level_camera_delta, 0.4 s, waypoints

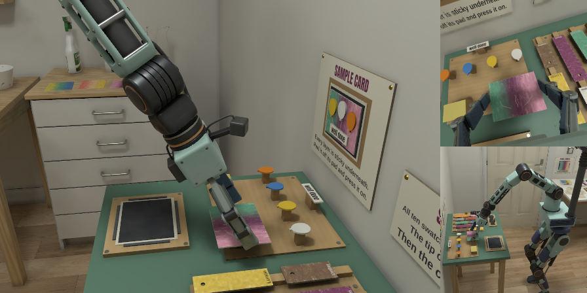R 40 386 552, 48 87 8, 16 0 -99, 120. Camera 428, 0 41 91, 100 -1 0

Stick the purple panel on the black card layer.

R496486501500500500499
